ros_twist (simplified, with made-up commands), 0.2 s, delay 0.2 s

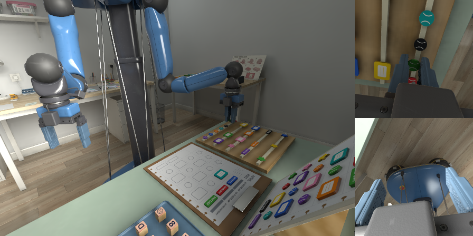R 500 -27 117, 0 0 -100, 0 -100 0, 94. L 194 539 50, 0 0 -100, -71 -71 0, 19. Base. Camera 936 339 362, -93 -6 -37, -5 100 -5

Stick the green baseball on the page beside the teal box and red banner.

right_twist: {linear: {x: 0.000, y: 0.000, z: 0.000}, angular: {x: 0.00, y: 0.00, z: 0.00}}
right_gripper: {position: 0.094}
left_twist: {linear: {x: 0.207, y: -0.081, z: 0.003}, angular: {x: 0.00, y: 0.00, z: 0.00}}
left_gripper: {position: 0.000}
cmd_vel: {linear: {x: 0.000, y: 0.000}, angular: {z: 0.00}}
